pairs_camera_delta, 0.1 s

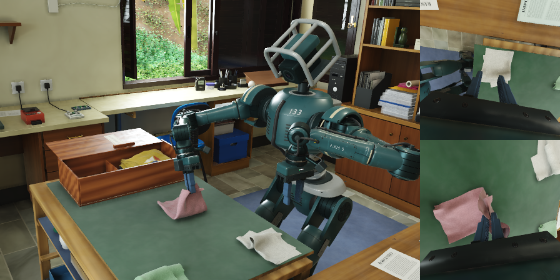R -68 180 1513, 16 99 1, 55 -8 -83, 8. L 251 179 1276, -3 95 32, -86 14 -49, 34. Base. Camera 764, 3 -95 -32

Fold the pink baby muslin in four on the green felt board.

R: position x=-11 y=-2 z=+15 rotation rx=-2.9 ry=+0.6 rz=-2.2 grip=-1 | L: position x=+0 y=+0 z=+0 | base forward=+0 left=+0 turn_left=+0.0
